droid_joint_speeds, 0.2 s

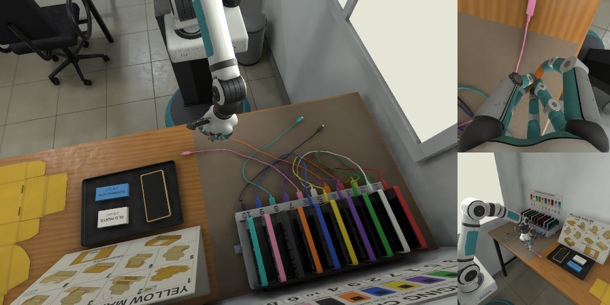R joints -8 20 109 -13 55 -125, 542 19 874, -4 -19 -98, -77 63 -9, 0, tips 0 -9 147, 35 -12 146, 4 2 149, -5 8 148, -9 -3 148. Torso joints 564. Base. Camera 921 6 1599, -39 5 -92, 18 98 -2

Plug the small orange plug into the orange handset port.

[-0.05, -0.28, 0.24, -0.15, -0.48, -0.09, 1.00, 0.000, 0.000, 0.000, 0.000, 0.000, 0.000, 0.000, 0.000, 0.000, 0.000, 0.000, 0.000, 0.000, 0.000, 0.000, 0.000, 0.000, 0.000, 0.00]
